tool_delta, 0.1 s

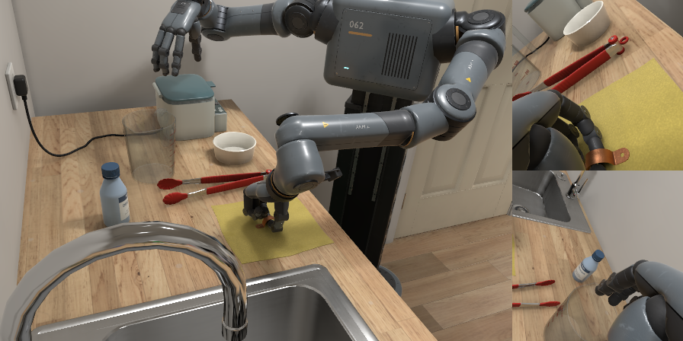R -149 331 1048, 0 100 0, -41 0 -91, 96, tips 17 -13 122, 29 106 124, 6 107 125, -18 107 121. L 52 584 781, 1 100 -1, 56 -1 -83, 1, tips 18 -32 107, 25 -55 109, 6 -44 75, -13 -40 67. Camera 585, 3 50 86, 100 -5 0

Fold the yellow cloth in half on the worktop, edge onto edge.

R500500500 L500500499500500500499t500496500i500505500m500500500r500500501
